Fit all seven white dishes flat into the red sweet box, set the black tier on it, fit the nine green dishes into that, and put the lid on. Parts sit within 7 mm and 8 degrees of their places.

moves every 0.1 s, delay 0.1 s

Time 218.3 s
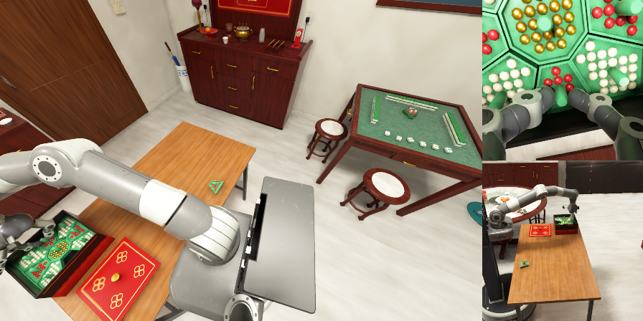C553 R296678285494600493438490422013t500479675i530620661m500516678r470619662e393581310 E424553

Rt500497500i500505496r500505496
R500494500i500503497r500503498
R500483500i500503497e503495501
R500472500t500501501i500505496m500502500r500504496
R500467501t500501501m500503500r500502498
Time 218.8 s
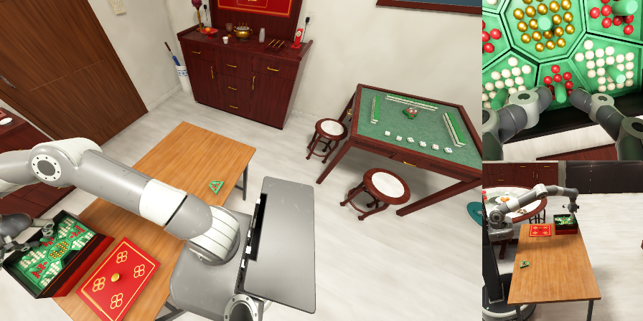C553 R296675285493600493438490422018t500476675i530621660m500518678r470622659e393579310 E424553

R500474500i500504496
R500488499i500501499
R500498500r500501500
hold
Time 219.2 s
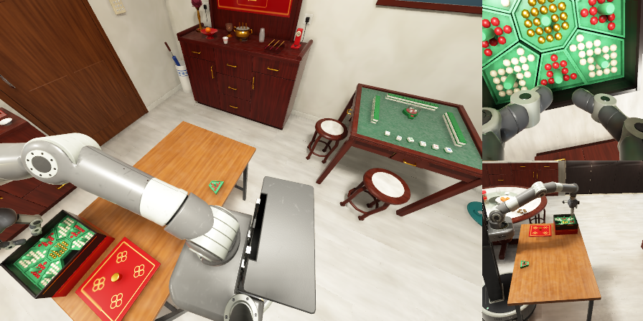C553 R296664285493600493438490422020t500477676i530625656m500520678r470624657e395575309 E424553

R500500500
R506500503
R518500508
R531499514r500501499
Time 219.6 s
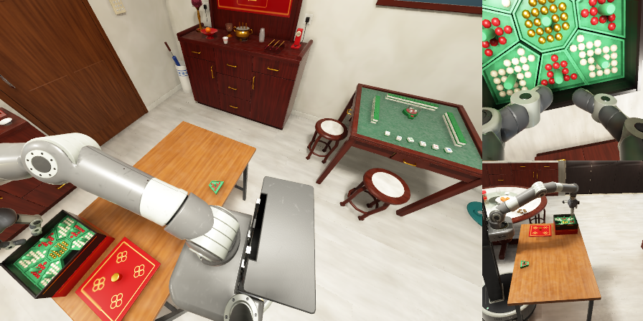C553 R297665286494600493438491422020t500477676i530625657m500521678r470624658e396575310 E424553

R543499519500501500500
R550500522e538469527
R555500524500502499500e542470525
R558500526r500502498
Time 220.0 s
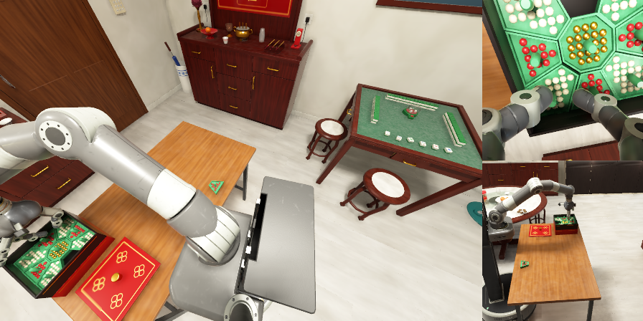C553 R311664292493600493437490423020t500477676i530625657m500521678r470623658e409562320 E424553

R558499526499502499500
R558499526
R559500526500502499500
R558500526
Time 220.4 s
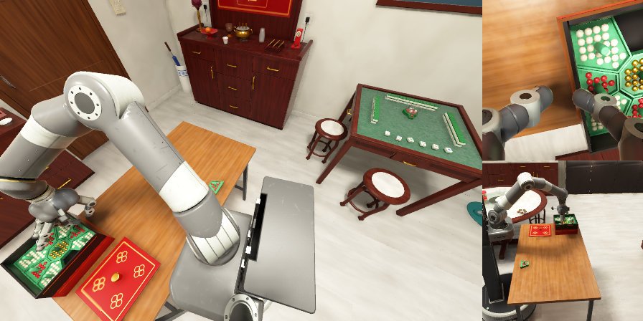C553 R336664303492599493435490424020t500477676i530625657m500521678r470623659e430549326 E424553

R558500526500502499500e546480501
R558500526
R558500526499501498500e543481487
R558500525499502498500e535477470
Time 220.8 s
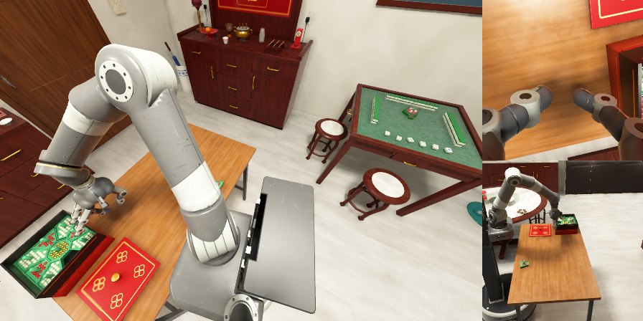C553 R365665316492599494433490426020t500477676i530625657m500521678r470623659e451539325 E424553

R557500526e528476457
R557499526500502499500e522479454
R557499526e519485460
R558500526500502499500e517489467
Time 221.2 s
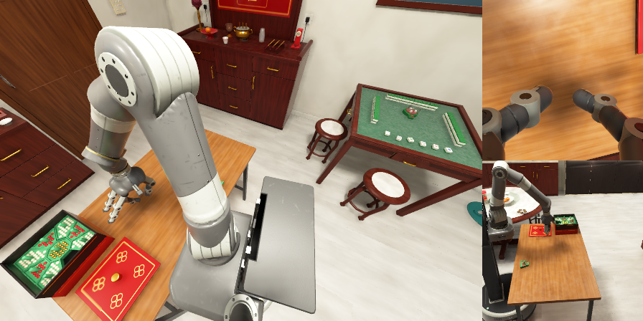C553 R391664328493600494431490428020t500477676i530625657m500521678r470623659e465529309 E424553

R558500526500502499500
R558500526500502499500
R558500526
R557500525500501499500
